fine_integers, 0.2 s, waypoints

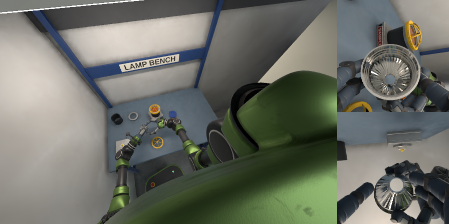R 488 -66 118, 14 97 -19, -99 15 0, 53, tips 0 -36 145, 12 31 146, -12 39 147. L 484 -41 134, 58 -70 -43, -7 -56 82, 53, tips 0 33 145, 12 -41 146, -12 -34 146. Base. Camera 92 -34 953, 46 -26 -85, -49 -87 0
48752,-6604,11821,-12284,14201,10130,5345,0,-3585,14522,1151,3085,14625,-1152,3855,14685,48386,-4096,13405,20699,2785,6981,5322,0,3299,14498,1151,-4051,14634,-1151,-3413,14623,0,0,0

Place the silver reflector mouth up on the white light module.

48259,-9737,10001,-12980,14033,9201,7381,0,-4885,14522,1152,4786,14625,-1152,5155,14685,48361,-3921,13428,20831,2773,6969,3799,0,2210,14316,1151,-3095,14545,-1152,-2481,14458,-5,2,-1
